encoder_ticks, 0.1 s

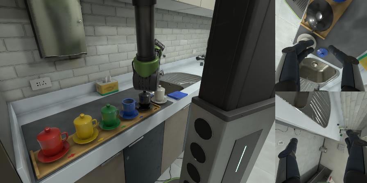R joints 34 -15 132 0 -98 0, 425 -456 253, 70 -48 -52, 43 -30 85, 126, tips 0 -75 146, 12 74 147, -12 74 147. L joints -36 5 107 -40 -105 -108, 446 32 180, -2 -2 -100, 66 75 -3, 38, tips 0 28 145, 12 -27 146, -12 -27 147. Torso joints 799. Base. Camera -343 418 482, 85 -35 -39, -39 -92 -1
2438,1880,3546,2048,929,2050,126,0,-75,146,12,74,147,-12,74,147,1635,2105,3268,1595,858,822,38,0,28,145,12,-27,146,-12,-27,147,799,0,0,2048

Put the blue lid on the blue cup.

2439,1879,3547,2048,929,2049,126,0,-75,146,12,74,147,-12,74,147,1634,2242,3043,1586,876,943,37,0,27,145,12,-27,146,-12,-27,147,799,0,0,2048
